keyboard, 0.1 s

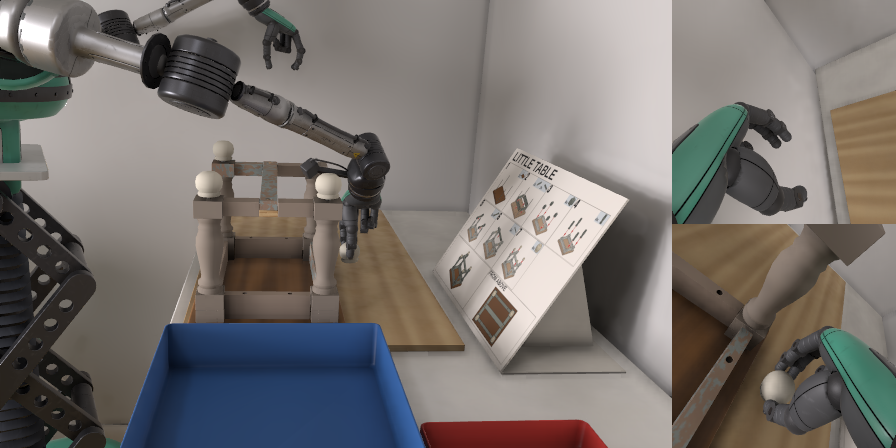R 42 384 1188, 0 100 0, -9 0 100, 32, tips 17 23 124, 22 71 126, 4 69 125, -9 40 66, -21 39 60. L -130 67 1669, 0 100 0, -90 0 -43, 53, tips 15 -12 125, 24 -80 126, 6 -81 126, -10 -40 66, -22 -39 60. Base. Camera 459, 1 27 96, 100 -4 0

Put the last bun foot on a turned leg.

R> r22 x15
